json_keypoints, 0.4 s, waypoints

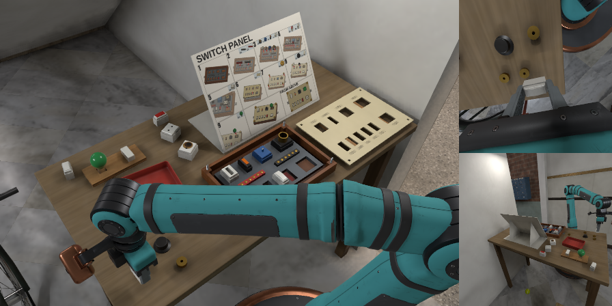R 387 179 911, 0 1 -100, -98 19 0, 43. Base. Camera -13 387 1710, 42 -55 -72, -78 -62 2
{"arm": {"points": [386.3, 177.6, 1030.5, 417.9, 172.7, 910.6, 356.0, 184.4, 910.4]}, "base": [0.0, 0.0, 0.000]}

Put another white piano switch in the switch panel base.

{"arm": {"points": [357.7, 18.1, 1054.9, 384.0, 12.4, 934.9, 331.1, 23.3, 935.0]}, "base": [0.0, 0.1, 0.000]}
